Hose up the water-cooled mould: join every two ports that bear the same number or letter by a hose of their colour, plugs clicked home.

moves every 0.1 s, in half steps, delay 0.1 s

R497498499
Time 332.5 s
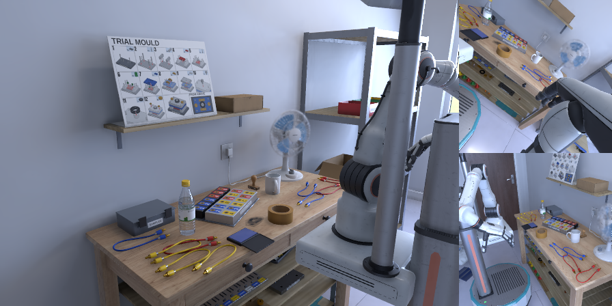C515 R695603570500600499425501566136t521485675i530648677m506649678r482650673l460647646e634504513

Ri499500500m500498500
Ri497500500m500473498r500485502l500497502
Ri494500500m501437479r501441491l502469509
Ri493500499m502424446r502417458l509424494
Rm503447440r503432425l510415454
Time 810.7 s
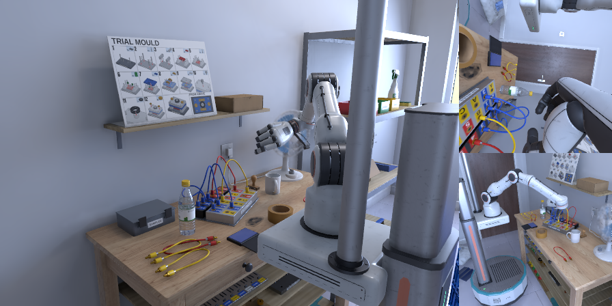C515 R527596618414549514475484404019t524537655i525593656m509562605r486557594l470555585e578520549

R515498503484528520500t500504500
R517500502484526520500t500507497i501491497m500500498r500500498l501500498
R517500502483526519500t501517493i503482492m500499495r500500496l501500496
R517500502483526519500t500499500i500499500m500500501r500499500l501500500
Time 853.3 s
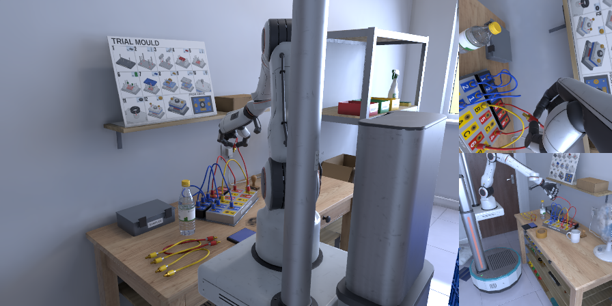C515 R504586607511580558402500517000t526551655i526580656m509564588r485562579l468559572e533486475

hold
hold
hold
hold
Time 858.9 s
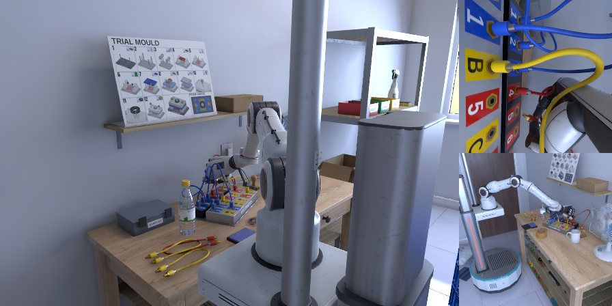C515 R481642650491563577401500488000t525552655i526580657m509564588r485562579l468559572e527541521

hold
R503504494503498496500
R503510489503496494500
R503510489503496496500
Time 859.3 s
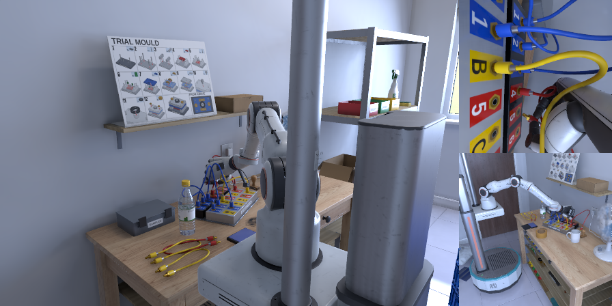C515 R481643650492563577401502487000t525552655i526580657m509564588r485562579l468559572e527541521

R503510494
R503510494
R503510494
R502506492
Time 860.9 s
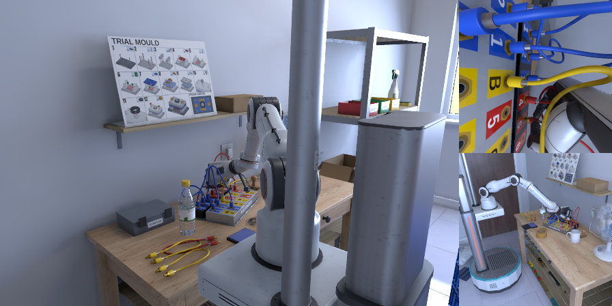C515 R481646644491563577401503487000t522553655i525581659m509564588r485562579l468559572e527538520

hold
hold
hold
hold
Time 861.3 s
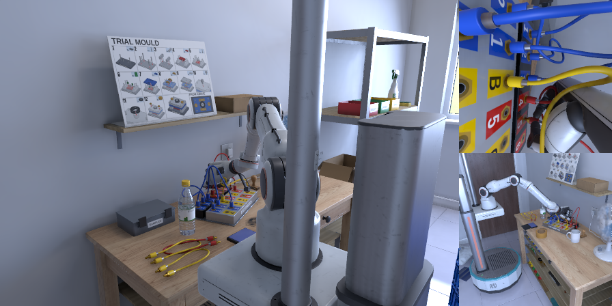C515 R481646644491563577401503487000t522553655i525581659m509564588r485562579l468559572e527538520

hold
hold
hold
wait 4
R504504491
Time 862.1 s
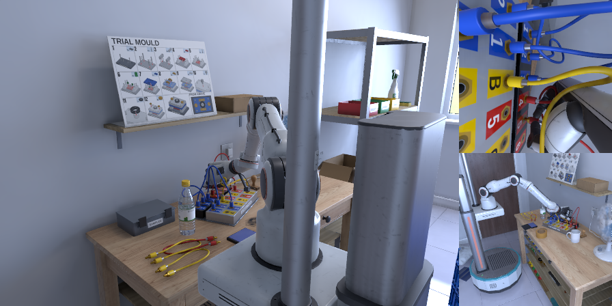C515 R481646644491563577401503487000t522553655i525581659m509564588r485562579l468559572e527538520

R506504490
R507506492
R507510492
R507514492
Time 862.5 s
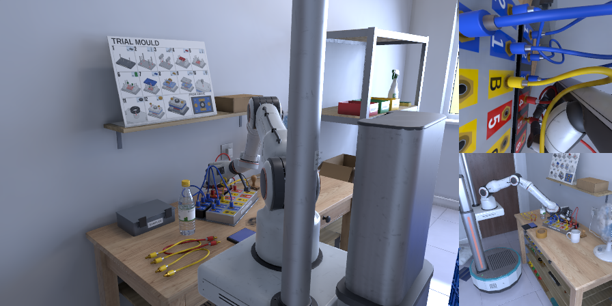C515 R481646644491563577401503486000t522553655i525581659m509564588r485562579l468559572e527538520

R507514492
R507514492
hold
hold
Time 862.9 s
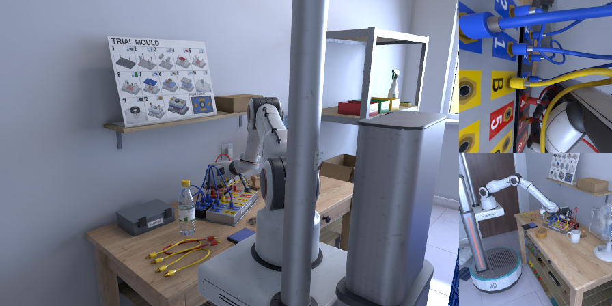C515 R481647644491563577401502486000t522553655i525581659m509564588r485562579l468559572e527538520

hold
hold
hold
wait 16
R504506495t507532480
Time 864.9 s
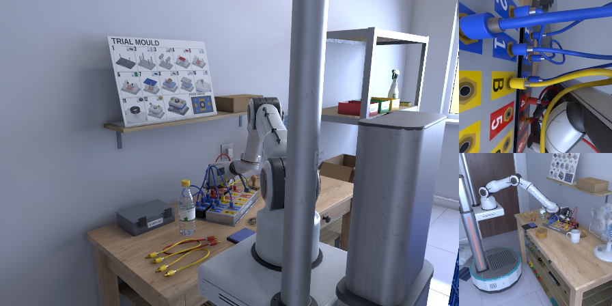C515 R481647643491563577401502486000t522553655i525581659m509564588r485562579l468559572e527538520

R503502496t506525485i506474482m500499504r500499502l501499502
R503502496t503508494i502491492m500499508r500499505l501499505
R503502496t503494499i500505497m500497512r501495509l502496508
Rt502492500i499508498m500499507r500497510l501498506
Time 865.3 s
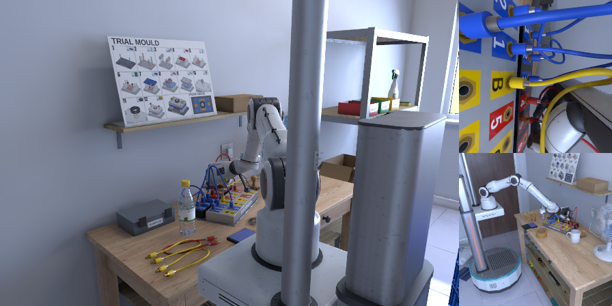C515 R481647644491564577401502486000t523552654i526582657m509563595r486560583l469558576e527538520

Rt502491501i499508500
R502490504t500493501i499507501m500500503r500500503l500500502
R500484509504498503500m500499505r500500503l500500502
R500480512503498505500t500498500m500500503l501500502
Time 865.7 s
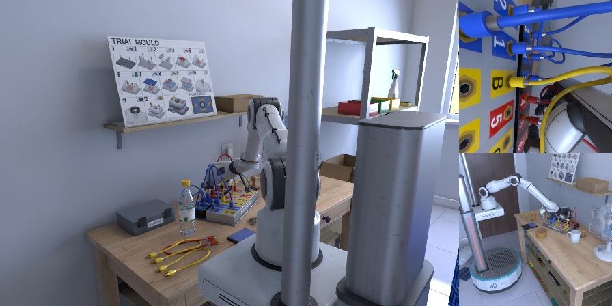C515 R482646644491564577401503486012t525543655i525590656m509561602r486557592l469556581e527538520

R500482509m499501503l501500503
R500486504502500504500t500501500i500499500
R500494500501500502500t500502500
R501498497t500502500i500498500
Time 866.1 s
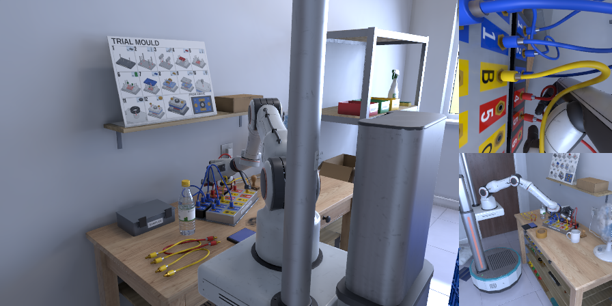C515 R481644646490563577401500486013t525542655i524591657m508562605r486557594l470556584e528539521

Rt500502500i500497500
hold
Ri500497500
Rt499501500
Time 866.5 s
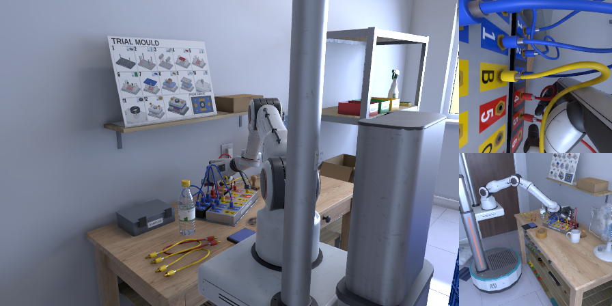C515 R481644646490563577401500486010t525544655i525589657m508562605r486557594l470556584e528539521

Rt500503500i501495500
R500498500t500504500i501494500
Rt500504500i501494500
Rt500503500i500494500
Rt500503500i500494500
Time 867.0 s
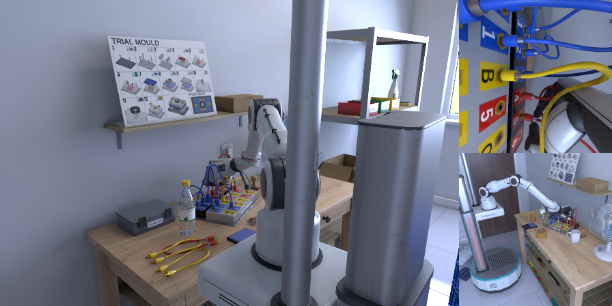C515 R481644646490563577401500486002t524549655i526583657m508562605r486557594l470556584e528539521

Rt500503500i501494500
Rt500504500i500499499
Rt501509495i502489493m500500499r500500498l500500499
Rt503521488i504477486m500500496r500500496l501500496
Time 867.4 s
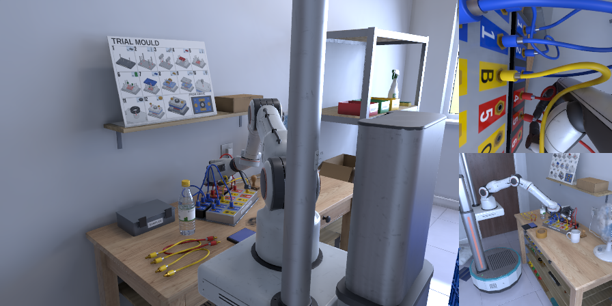C515 R481644646490563577401500486000t524551655i526581658m508562605r486557594l470556584e527539521

Rt505530481i507469479m500500495r500500496
R503500496t504528483m500500495r500500496l501501496
R504504495t504528483i506472481m500500496r500500496l501501496
R505510493m500500496r500500496
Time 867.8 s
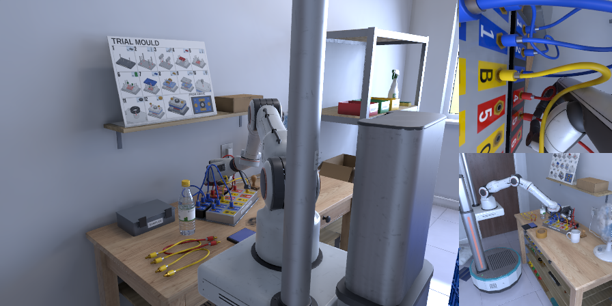C515 R481643647489563577401500486000t525554653i526577655m509562599r486557589l470556579e527539521

R507518492m500500496r500501496l500501497
R508526489m500500496r500501496l500501497
R509534488m500500496r500501496l500501497
R509538488m500500496r500501496l500501497
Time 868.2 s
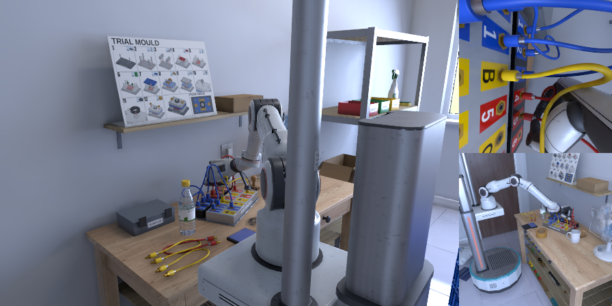C515 R481644646489562577401500486000t525555653i526577655m509562594r486558584l470558575e528539521

R510538490m500501496r499501497
hold
Rm500502498r499502499l500501499
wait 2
R509538491
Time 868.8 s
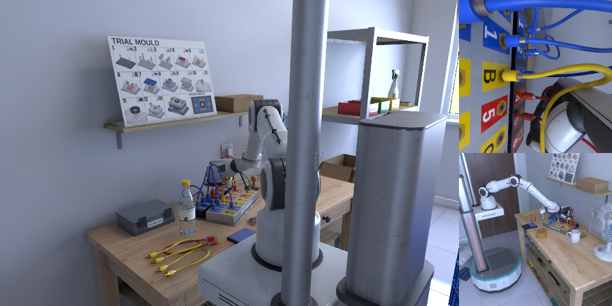C515 R481644646489563577401499487000t525555653i526577655m509564589r485560580l469560572e528540521

R510540492
hold
R509540491
hold
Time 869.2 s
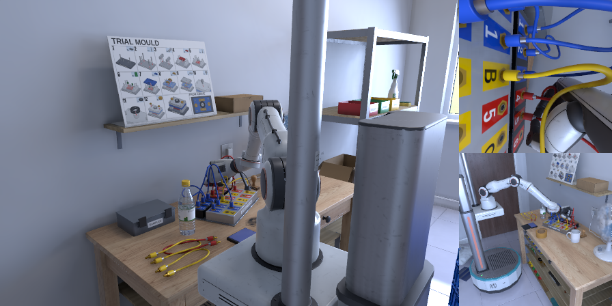C515 R482645646489563577401499487000t525555653i526577655m509564589r485560580l469560572e528541521

hold
hold
R507524492
R505516493
R504506495
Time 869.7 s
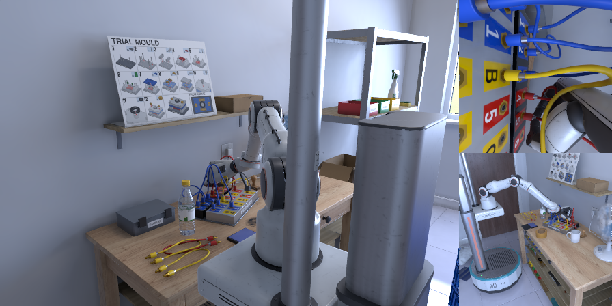C515 R481645647489563577401499487000t525555653i526577655m509564589r485560580l469560572e528541521

R503500496
R503496496
R503492496
hold
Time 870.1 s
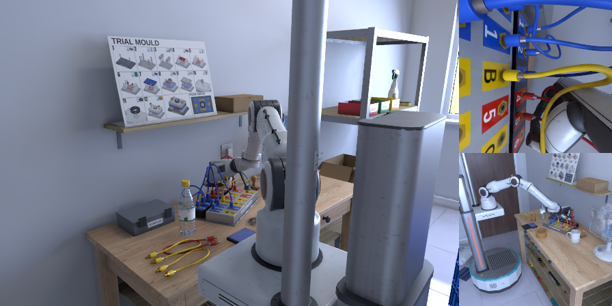C515 R481645647490564576401500487000t525555653i526577656m509564589r485560580l469560572e528540521

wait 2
Rt504528483r500501499
Rt502519489i504480487m500500503r500500502l501499502
Rt500499497i501501496m500499505r501496505l501498503
Rt499484503i498518500m500498513r500496509l501497510
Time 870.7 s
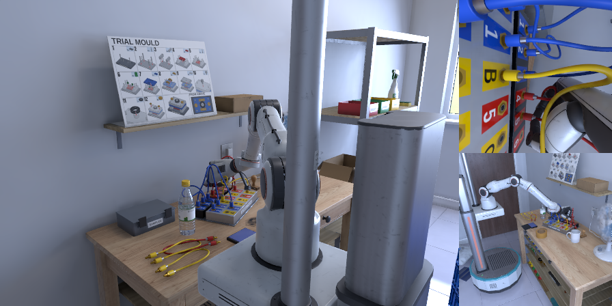C515 R481645647489563577401500487000t526555653i527577656m509564591r486560581l469559573e528540521

Rt498480502i497521501m500499507r500498510l501498506
Rt498480502i496520502r500500508l500499503
Rt499487500i498512501m500500506r500501505l500500502
Rt499493500
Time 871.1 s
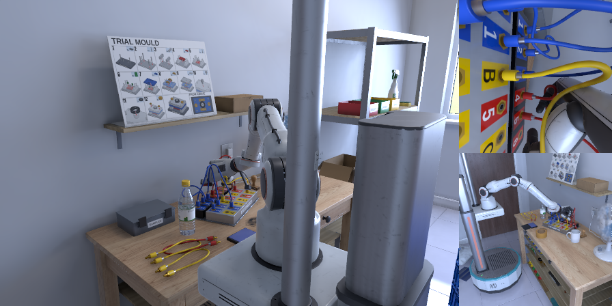C515 R482644646490563577401500487026t524534655i523599656m509563599r486557592l469556580e528539521

Ri499503500l500500502
Rt500499500i499501500l501500502
Rt500502500i499499501m500500501
Rt500503500l501499502
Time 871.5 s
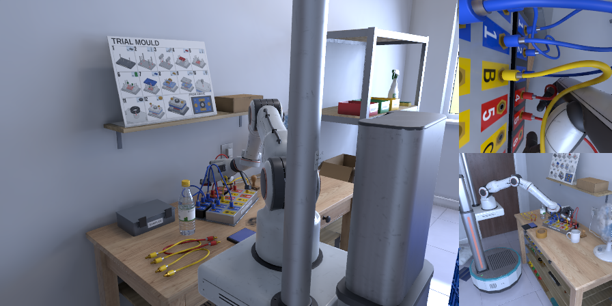C515 R482644646490563577401500486031t523530655i523602656m509562605r486557594l470556583e528539521

R501498497t501504499i500498500
R502492495t501504500i500498500
R501484490i500498500
R504476486t500502500i500498500
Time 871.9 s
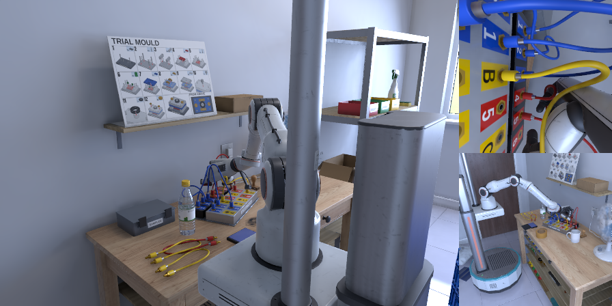C515 R482643646490563577401500486025t524534655i523599657m509562606r486557594l470555585e528539521

R506470483t500502500
R510458481
R513448477
R519432476
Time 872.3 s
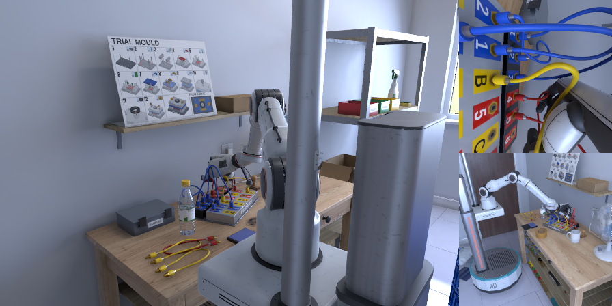C515 R483636643489563577401500486022t524536655i524598657m509562606r486557594l470555585e528532518

R525420475
R530410476
R532408480
R533406482t500499500
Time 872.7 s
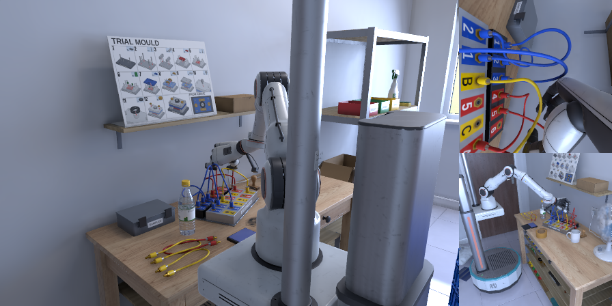C515 R489619638489563577401500486022t524536655i524598657m509562606r486557594l470555585e531518511

R534410483
R534412488
R531424490
R519452494
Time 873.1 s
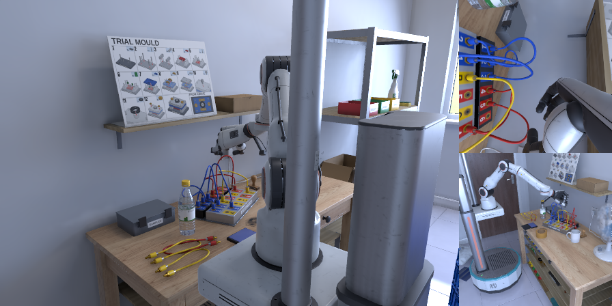C515 R496600635489563577401500486023t524536655i524598657m509562606r486557594l470555585e535507503

R507480496
R499498498
hold
hold
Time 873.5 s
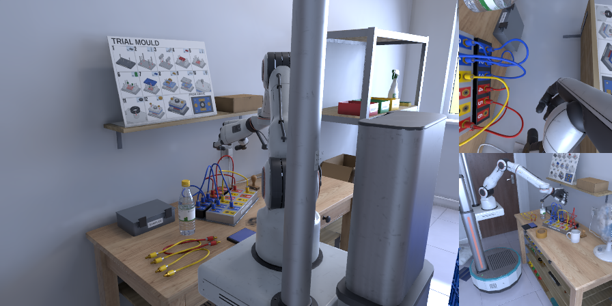C515 R498596634489563577401500486023t524535655i524598657m509562606r486557594l470555585e536505500

hold
R514498526506488503500t500502499i500498499
R530500550510474506500t501506498i501494498m500500497r500500497l500500498
R536522553508474507500t500502499i500498499m500500499r500500499l500501500
R529540544507478505500t501506499i501494498m500500497r500500497l500501498
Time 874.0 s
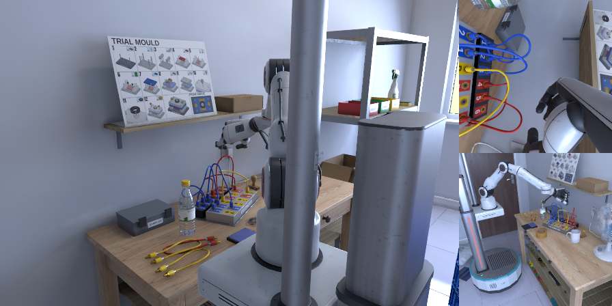C515 R500596640481560578403499477020t524538654i524596656m509562605r486557593l470555584e539512506

R516554525506486503500t500498501i500501501m500500502r500500501l500500501
R509556511504494503500
R502550504r500500502
R502540499
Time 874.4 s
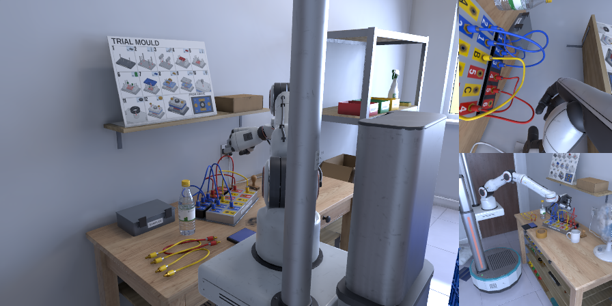C515 R504607647470557577406497466018t524539654i524594656m509562605r486557593l469556584e543528516

R501520497
hold
hold
R497514506
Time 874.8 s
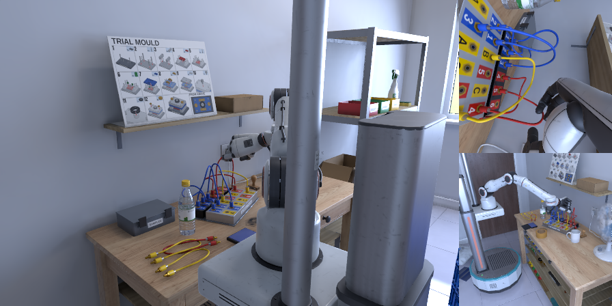C515 R504612647470557577406497466020t524537654i524595656m509562606r486557594l469556584e543531517

R494534517
R489546522
R489542522
R492534518
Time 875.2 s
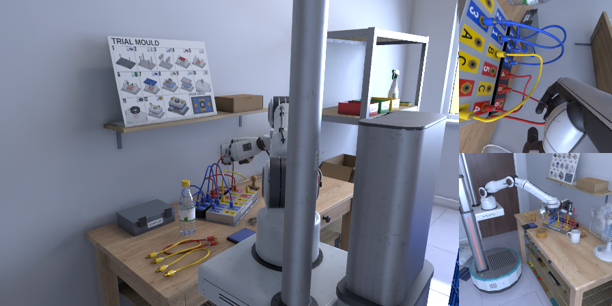C515 R503619651470557577406497466020t524537654i524595656m509562606r486557594l469556584e543539520

R494526515
R497520511
R497514506
R496506502
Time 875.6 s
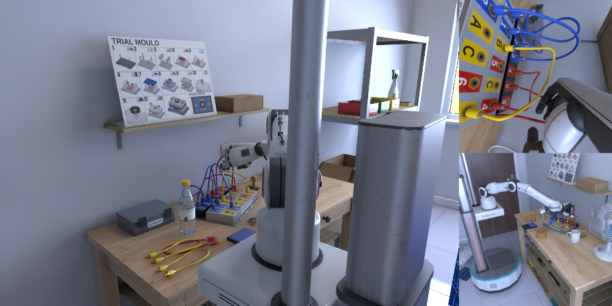C515 R501626654470557577406497466020t524537654i524595656m509562606r486557594l469556584e542549523

hold
R501496497
hold
hold
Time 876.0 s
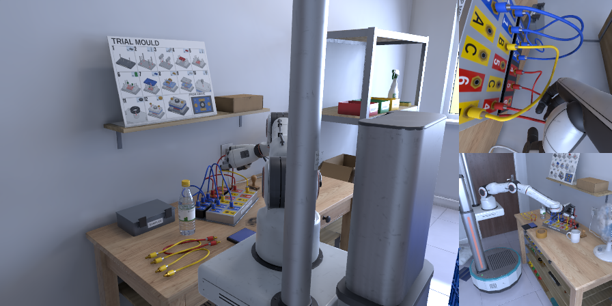C515 R501627655471557577406497466020t524537654i524595656m509562606r486557594l469556584e542550523

hold
R499496498508500502500
R501494497514500504500
R503494496515500506500
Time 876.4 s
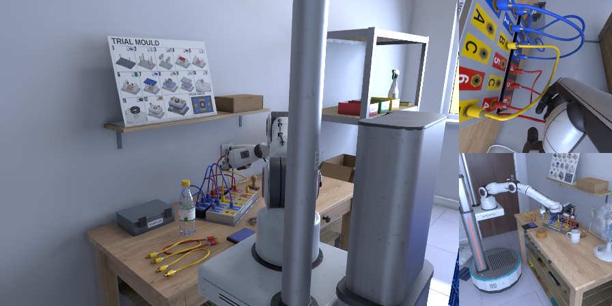C515 R501627655470553579406497466020t524537654i524595656m509562606r486557594l469556584e542550523

R501494497515500506500
hold
hold
R501496497
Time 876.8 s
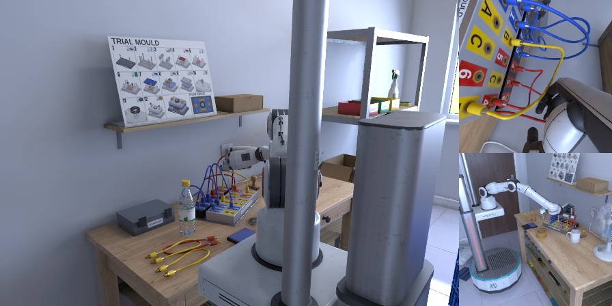C515 R501626656469546583406497466020t524537654i524595656m509562606r486557594l469556584e543548523

hold
Rt500505500i500498500
Rt500507500i500495500
hold
Ri500495500
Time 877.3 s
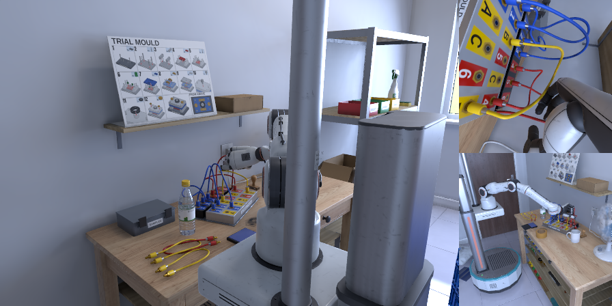C515 R501626655468546583406497466012t524544654i524591656m509562606r486557594l469556584e543548523

Ri500495500
Ri500495500
Rt500502500i500495500
Rt500503500i500495500
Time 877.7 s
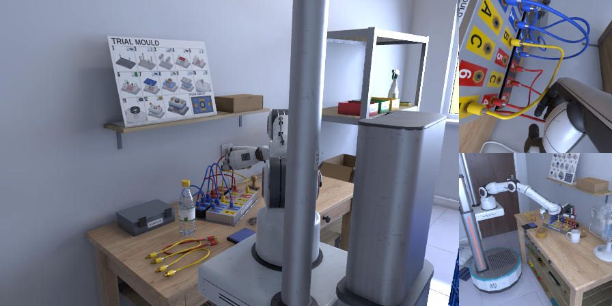C515 R501626655468546583406497466008t524545654i525586657m509562606r486557594l469556584e543548523

Rt500504500i500495500
Rt500504500i500495500
Rt500504500i501495500
Rt500503500i501495500
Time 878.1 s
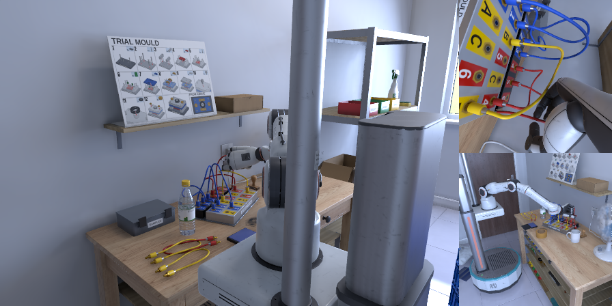C515 R501626655468546583406497466001t524549654i526581657m509562606r486557594l469556584e543548523

Rt500504500i501494500
Rt500504500i500495499
Rt500504500i500494499
Rt500505499i501494498
Rt501503498i501496498m500500499
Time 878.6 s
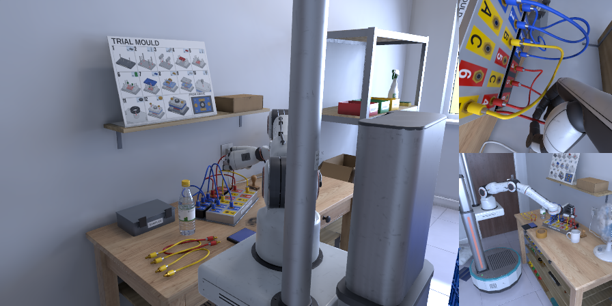C515 R501626655468546583406497466000t524552656i526576658m509562606r486557594l469556584e543548523

Rt501508496i502491495m500500496r500500497l501500497
Rt501513494i502487493m500499495r500500496l501501496
Rt501514493i502487492m500500495r500500496
Rm500500495r500500496l501501496
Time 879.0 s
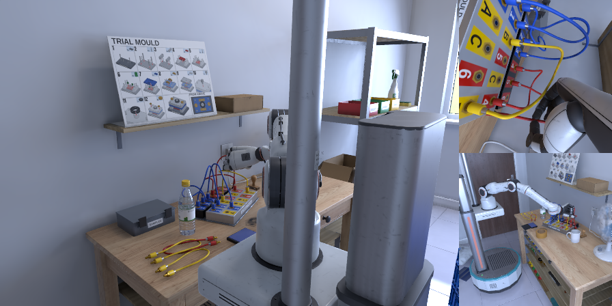C515 R501626655468546583406497466000t525553655i526575657m509561601r486557590l470556581e543548523

Rm500500496r500500496
Rt501513494m500500496r500501496l501501497
Rm500500496r500501496l500501497
Rm500500496r500501496l500501497
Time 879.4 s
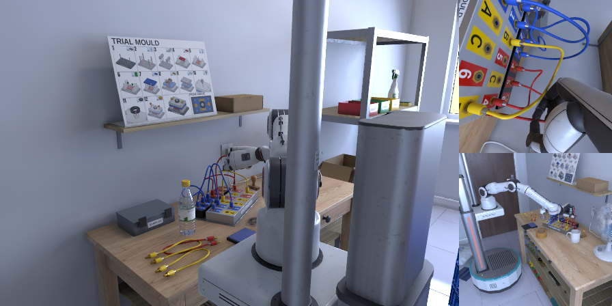C515 R501626655468546583406497466000t525553655i526575657m510562596r486558586l470557577e543548523

Rm500500496r499501496l500501497
Rm500501496r499501497l500501497
Rr499502498
Rm500502498r500502498
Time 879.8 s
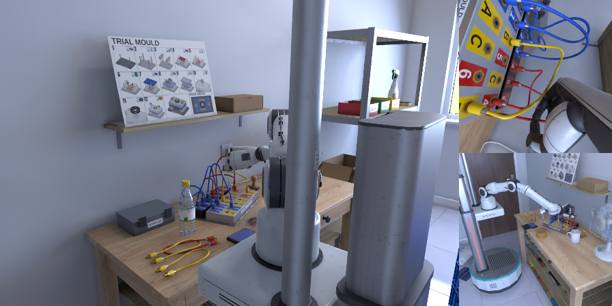C515 R501626655468546583406497466000t525553655i526575657m510563590r486559581l469559573e543548523

Rl500500499
Rr500502499
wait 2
R500484500t502521489i504481487m499499501r500500501l501500501
R501470502t504530482i506472480
R505456504t505531481i507471478m500500501
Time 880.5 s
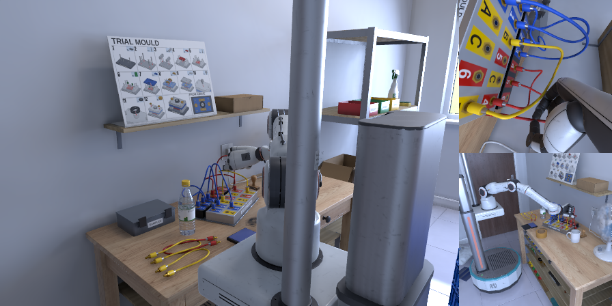C515 R501625656468546583406497466000t525553655i527574657m509564589r486561580l469559572e543548523

R510454506m500501500r499500499
R522452506l500500499
R531454503m500500499
R539468497
